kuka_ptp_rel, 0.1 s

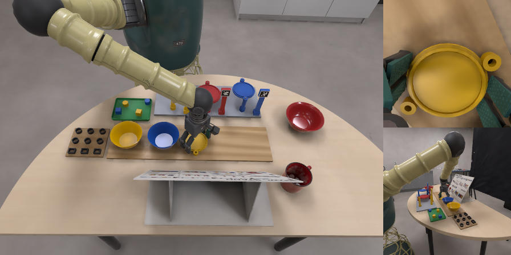R joints 126 30 46 112 -66 -59 42, 680 -102 18, 0 0 -100, 35 -94 0, 93. Torso joints 416. Camera 1148 -331 827, -53 24 -81, 36 93 4

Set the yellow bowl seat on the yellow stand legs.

PTP_REL {A1 1.04, A2 0.31, A3 0.70, A4 -0.17, A5 1.18, A6 -1.34, A7 -0.59}
GRIP(82.8)
